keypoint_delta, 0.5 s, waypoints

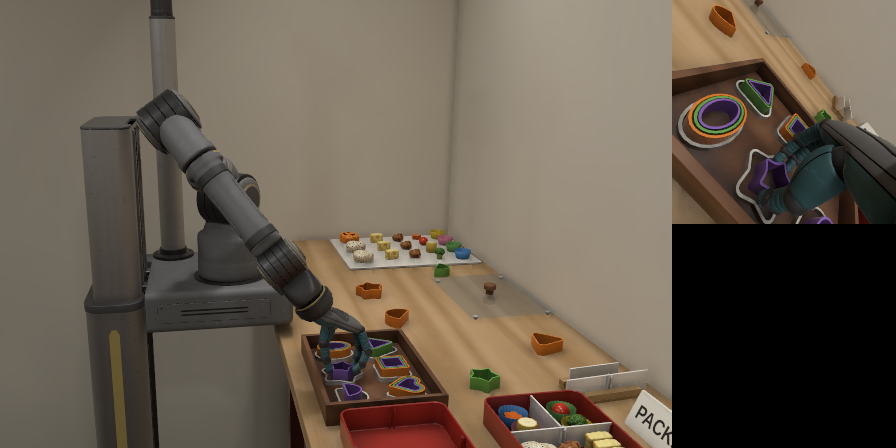R 16 513 1095, -1 100 -1, 97 1 24, 30, tips 12 16 105, 18 59 106, 3 58 106. Base. Camera 547, 0 24 97, 100 -1 0

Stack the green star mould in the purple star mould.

R500500500489501497511501503t500497499i500508500m500508500 B500500500
